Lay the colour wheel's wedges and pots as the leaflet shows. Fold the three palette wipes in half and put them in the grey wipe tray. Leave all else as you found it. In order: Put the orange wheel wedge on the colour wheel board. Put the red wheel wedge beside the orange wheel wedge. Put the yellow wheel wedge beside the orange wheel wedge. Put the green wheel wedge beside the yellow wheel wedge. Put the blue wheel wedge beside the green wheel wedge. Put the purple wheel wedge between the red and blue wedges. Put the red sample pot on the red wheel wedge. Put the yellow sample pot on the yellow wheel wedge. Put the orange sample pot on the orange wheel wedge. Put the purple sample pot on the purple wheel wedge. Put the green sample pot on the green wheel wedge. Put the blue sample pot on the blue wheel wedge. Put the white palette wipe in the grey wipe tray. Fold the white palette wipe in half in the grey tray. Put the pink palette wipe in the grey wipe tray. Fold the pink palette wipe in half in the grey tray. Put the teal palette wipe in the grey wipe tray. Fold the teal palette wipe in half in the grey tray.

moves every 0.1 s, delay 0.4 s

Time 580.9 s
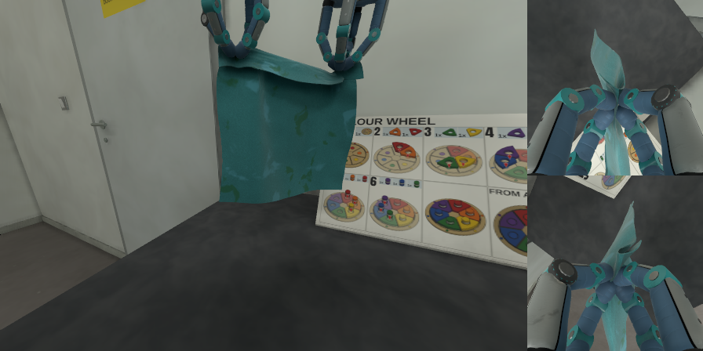C516 R526478330494598520452515414004t500488621i506500620m500506620r494500620e594446293 L487478318494598519413486547006t500511621i507500619m500491620r491500620e423435282

B475505567
R500498498 B472505580
R499498499 L499498498 B470506593
R498499500 B468507603
B468508607
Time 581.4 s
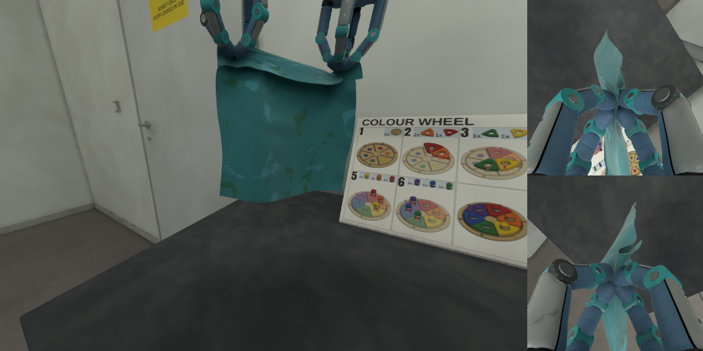C516 R526478330494598520452515414004t500488621i506500620m500506620r494500620e594446293 L487478319494598519413486547006t500511621i507500619m500491620r491500620e424435284

B467510608
R500499500 B467512609
B467514608
B467516607
L500499500 B468518604
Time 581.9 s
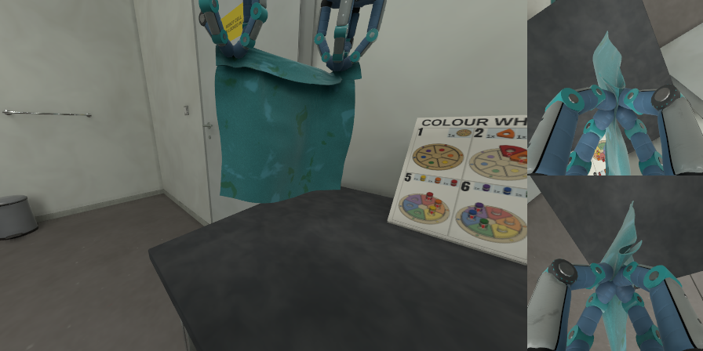C516 R525478330494598520452515414004t500488621i506500620m500506620r494500620e593446293 L486478318494598519413486547006t500511621i507500619m500491620r491500620e422435282

B469521601
B470523596
B472525590
B475527583
B479529575
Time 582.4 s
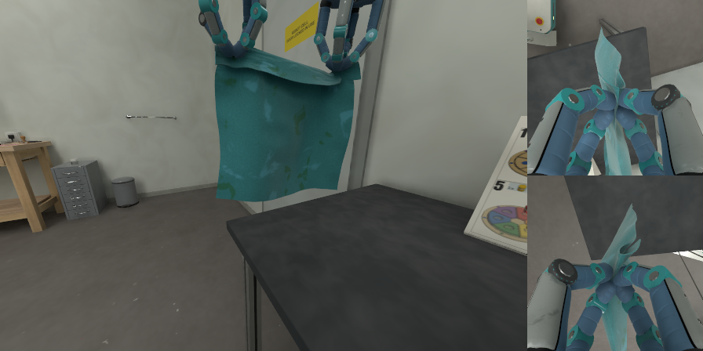C516 R525477330494598520452515414004t500488621i506500620m500506621r494500620e595446292 L486478318494598519413486547006t500511621i507500619m500491620r491500620e424435286

B481531567
R501499500 B484532558
L501499499 B488534549
B491535538
R499500501 L500499501 B492536517
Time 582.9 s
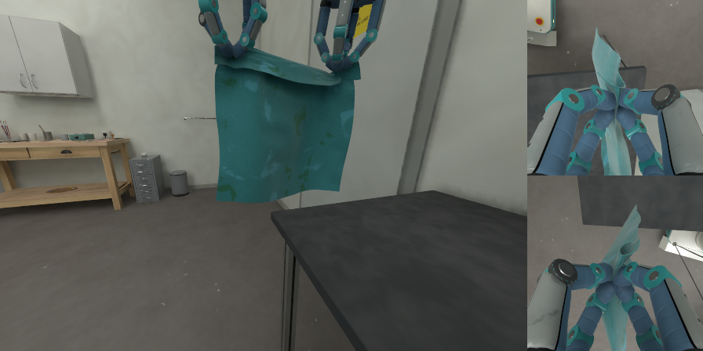C516 R525477330494598520452515414004t500488621i506500620m500506621r494500620e594446293 L486478318494598519413486547006t500511621i507500619m500491620r491500620e423435284

R502500500 B486537500
B476537493
R502495493 B465535500
L499497496501500500500 B457533498
B449531491
